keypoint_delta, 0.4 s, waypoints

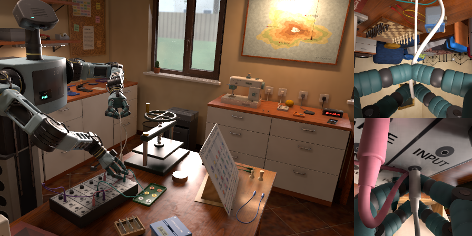R -213 671 1204, 69 72 2, -6 3 100, 0, tips 17 -1 128, 19 5 129, -19 5 132, -19 -4 132. L -232 394 1214, 24 50 -83, 96 0 28, 0, tips 19 4 110, 19 -6 110, -19 -6 129, -19 7 129. Base. Camera 1509, 2 30 95, 100 -6 0

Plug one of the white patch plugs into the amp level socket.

R495508497497502500497502500t501520486i500467475m500461468r500538468 L500499499499501500499501500t500486487i500521477m500504499r500496498 B500500500
